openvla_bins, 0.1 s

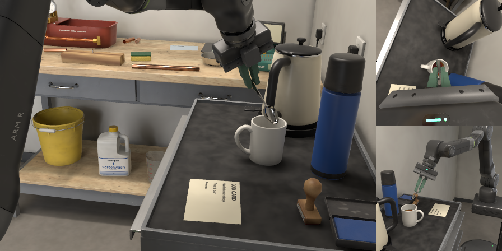R 137 -98 921, 29 63 72, 88 -47 5, 7. Camera 1429, 2 -92 -40

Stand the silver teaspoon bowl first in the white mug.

133 124 130 134 131 140 0
